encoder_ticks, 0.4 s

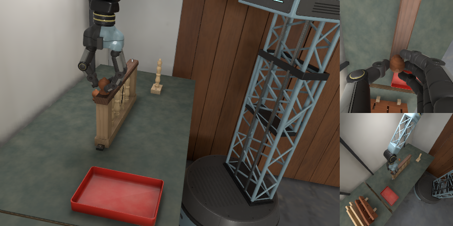R joints 10 66 37 94 -57 41 -111, 740 186 238, 0 0 -100, -97 23 0, 31, tips 0 -26 176, 30 16 176, 0 28 179, -30 16 176. Torso joints 810. Camera 773 954 571, -28 -83 -49, -96 25 13
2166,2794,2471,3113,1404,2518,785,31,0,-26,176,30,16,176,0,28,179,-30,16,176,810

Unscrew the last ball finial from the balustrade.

2189,2811,2505,3116,1369,2537,667,32,0,-26,176,30,16,176,0,29,179,-30,17,176,809
